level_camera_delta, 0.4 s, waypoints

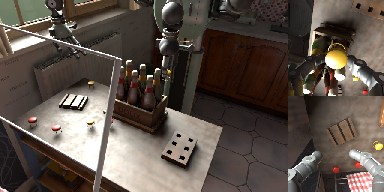R -363 433 958, 4 100 -2, 88 -5 -47, 45, tips 0 -32 145, 23 103 129, 0 31 146, -23 102 129. L 113 411 778, 1 100 3, -32 3 -95, 32, tips 0 26 145, 23 -79 145, 0 -23 146, -23 -78 145. Base. Camera 702, 3 57 82, 100 -5 0

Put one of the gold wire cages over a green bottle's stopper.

R499500500500500500501t500500500i500500499m500500500r500500500 L474472564500500499485t500492497i500502500m500513496r500501500 B500500500
